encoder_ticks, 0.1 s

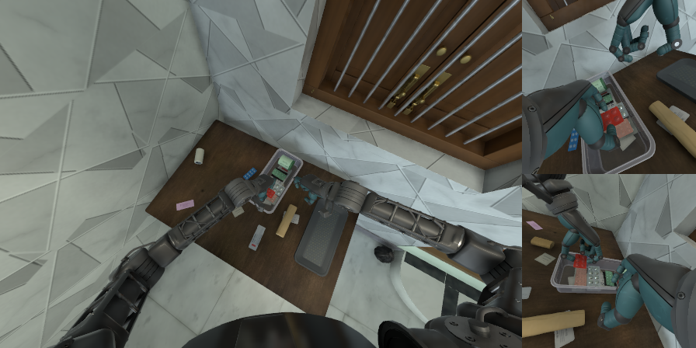R joints 12 67 -48 127 37 -42 38, 382 -186 920, -9 17 -98, 90 43 0, 27, tips 16 17 107, 16 76 107, 6 43 74, -10 40 66. L joints 22 21 -58 101 29 -57 23, 413 -60 869, -16 -15 -98, -77 64 2, 19, tips 17 -23 107, 17 -69 107, 6 -44 68, -10 -41 60. Torso joints 466. Base. Head -6 69. Camera 216 -6 1605, 36 -4 -93, -10 -99 0
2181,2808,1496,3494,2472,1572,2485,27,16,17,107,16,76,107,6,43,74,-10,40,66,2297,2286,1389,3194,2374,1398,2306,19,17,-23,107,17,-69,107,6,-44,68,-10,-41,60,466,0,0,2048,1982,2829

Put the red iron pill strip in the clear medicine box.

2180,2808,1496,3494,2471,1573,2485,27,16,17,107,16,76,107,6,43,75,-10,40,67,2303,2269,1390,3177,2368,1397,2310,16,17,-24,106,17,-66,106,6,-44,68,-10,-41,61,466,0,0,2048,1981,2828
